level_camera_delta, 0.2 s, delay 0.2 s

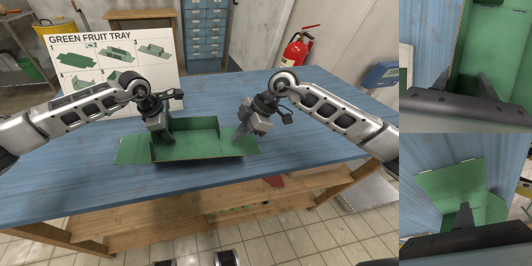R 118 379 340, -41 91 -3, 9 1 -100, 0. L -96 391 379, 30 94 18, 8 16 -98, 60. Base. Head -7 47. Camera 412, 0 73 69, 100 0 0

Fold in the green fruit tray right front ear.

R552507429499500494500 L500509500501500500501
